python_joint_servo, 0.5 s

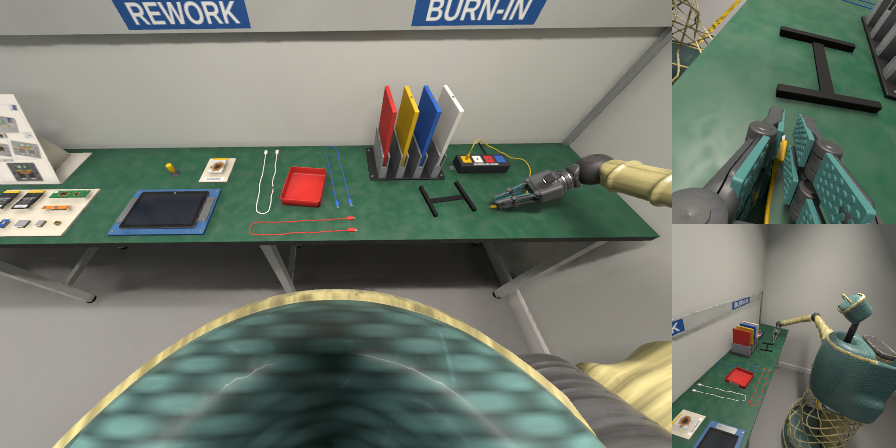R joints 132 77 22 87 -22 -74 70, 624 -567 32, 0 81 -59, 100 0 -1, 11. Torso joints 549. Base. Camera 123 -12 608, 58 0 -81, 0 -100 -1
arm.servo_j([2.304, 1.343, 0.378, 1.518, -0.381, -1.283, 1.216])
arm.gripper.move(0.011)
torso.move(0.549)
base.move(0.000, 0.000, 0.000)

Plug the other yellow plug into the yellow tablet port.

arm.gripper.move(0.000)
